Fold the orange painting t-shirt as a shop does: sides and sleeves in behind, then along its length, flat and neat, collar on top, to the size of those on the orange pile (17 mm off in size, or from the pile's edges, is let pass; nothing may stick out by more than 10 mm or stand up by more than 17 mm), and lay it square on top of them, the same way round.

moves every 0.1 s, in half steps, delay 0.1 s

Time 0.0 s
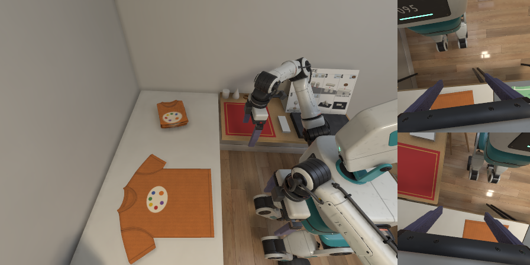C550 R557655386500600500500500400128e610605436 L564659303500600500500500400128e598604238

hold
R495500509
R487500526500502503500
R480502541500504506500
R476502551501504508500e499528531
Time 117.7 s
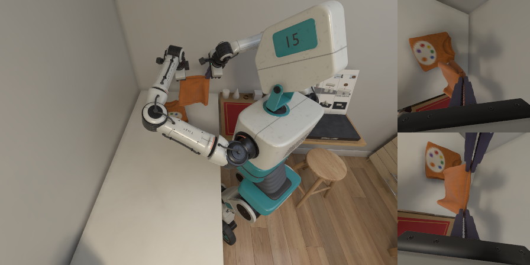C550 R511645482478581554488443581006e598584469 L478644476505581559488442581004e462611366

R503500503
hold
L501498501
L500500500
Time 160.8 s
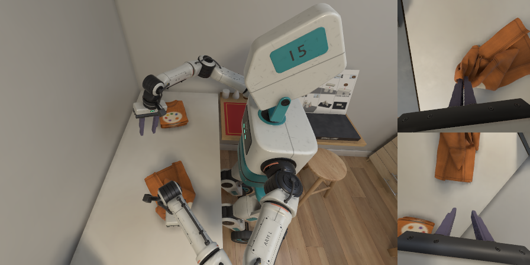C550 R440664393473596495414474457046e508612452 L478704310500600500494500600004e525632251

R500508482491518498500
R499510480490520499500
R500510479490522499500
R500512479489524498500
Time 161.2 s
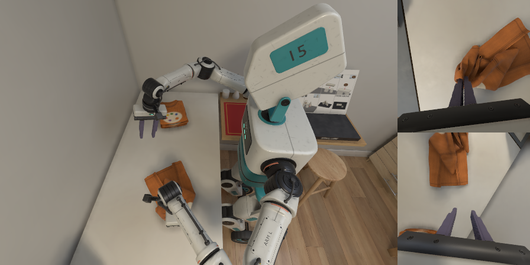C550 R441666389474596493408473473043e507613450 L478704310500600500494500600004e525632251

R498514475487528497500
R498518475487528497500
R500520473489528498500
R500522473487530497500
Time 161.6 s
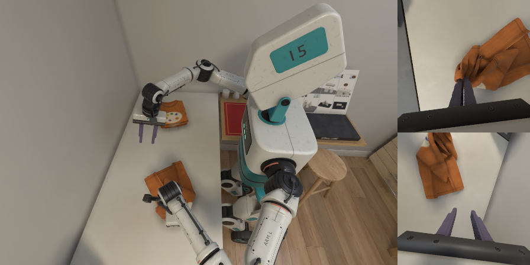C550 R440670384474596489404473493043e506615448 L478704310500600500494500600004e525632251

R498524472487532497500
R498526472487532497500
R498528472488532495500
R497530473488532495500
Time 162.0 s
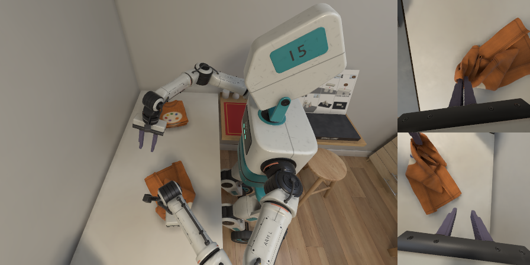C550 R440676377474596486405478522043e504618444 L478704310500600500494500600004e525632251

R498532472488530495500
R498532472490530496500
R497532473490530496500
R498534475491530495500
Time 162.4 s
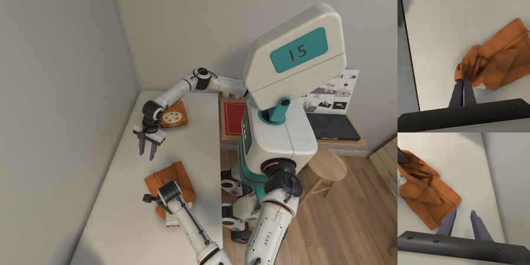C550 R440683370474595485413484546043e503622440 L478704310500600500494500600004e525632251

R499536477491530495500
R497538476493528496500
R497540479493526496500
R497540479493524496500
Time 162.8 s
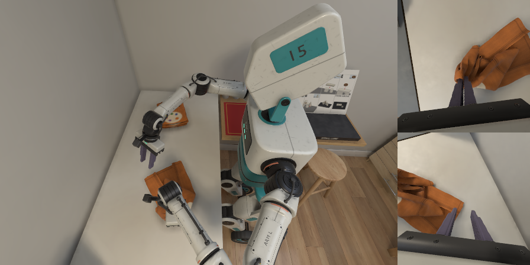C550 R439691366475596485423490563043e502625436 L478704310500600500494500600004e525632251

R495540482494524498500
R498540482494522498500
R498538485494520498500
R498536485494518498500
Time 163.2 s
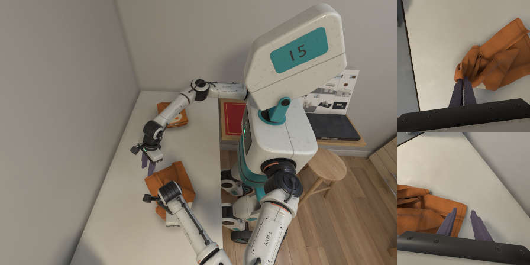C550 R439700362475596485435495576043e502630432 L478704310500600500494500600004e525632251

R498536487497516497500
R498532490497514497500
R498528490497514497500
R498526490499512499500
